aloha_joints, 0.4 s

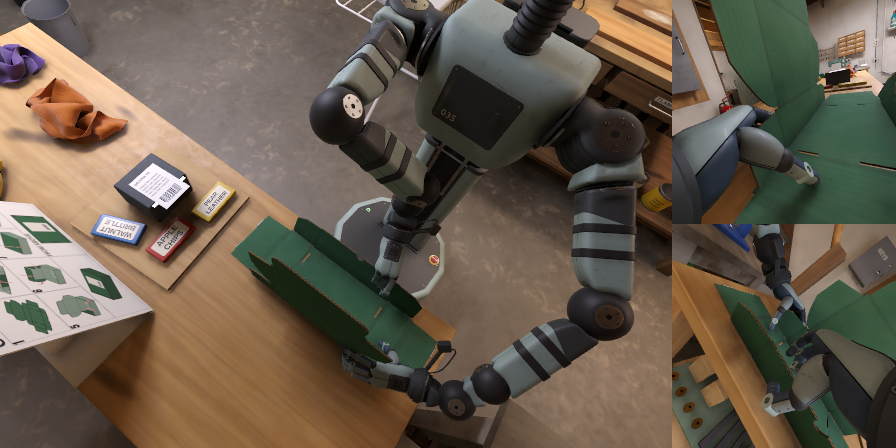R joints 94 -6 57 114 64 61 6, 406 72 46, 24 9 -97, 88 39 26, 28, tips 13 12 90, 13 67 91, 5 37 62, -9 34 56. L joints 63 41 81 61 0 -47 -76, 548 130 28, -21 -71 -67, -74 57 -37, 81, tips 17 6 103, 18 -91 104, 3 -89 105, -11 -90 102. Torso joints 766. Base. Camera 710 69 805, -41 -21 -89, -63 77 11
[1.107, 0.719, 1.409, 1.072, 0.005, -0.813, -1.333, 1.00, 0.017, 0.006, 0.103, 0.018, -0.091, 0.104, 0.003, -0.089, 0.105, -0.011, -0.090, 0.102, 1.646, -0.113, 1.001, 1.988, 1.109, 1.063, 0.112, 0.35, 0.013, 0.012, 0.090, 0.013, 0.067, 0.091, 0.005, 0.037, 0.062, -0.009, 0.034, 0.056, 0.766, 0.000, 0.000, 0.000]

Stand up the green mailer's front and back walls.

[1.094, 0.712, 1.410, 1.060, -0.004, -0.816, -1.341, 1.00, 0.014, 0.006, 0.102, 0.019, -0.092, 0.102, 0.003, -0.089, 0.105, -0.011, -0.090, 0.102, 1.727, -0.058, 1.077, 2.074, 1.174, 0.986, 0.155, 0.48, 0.013, 0.002, 0.098, 0.013, 0.074, 0.098, 0.006, 0.037, 0.063, -0.009, 0.033, 0.056, 0.765, 0.000, 0.000, 0.000]
